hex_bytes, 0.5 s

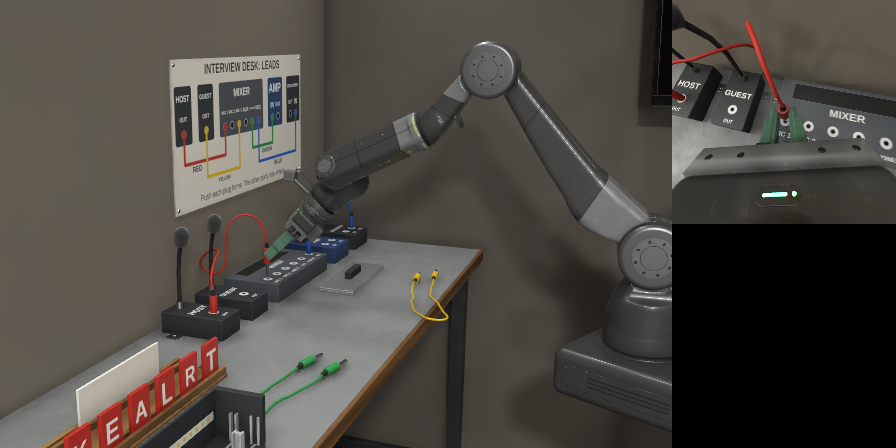R -133 440 1647, -70 71 5, 7 0 100, 13. Base. Camera 1342, 0 22 97, 100 0 0

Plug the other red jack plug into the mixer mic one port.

7907F9868800800800FF8800800800
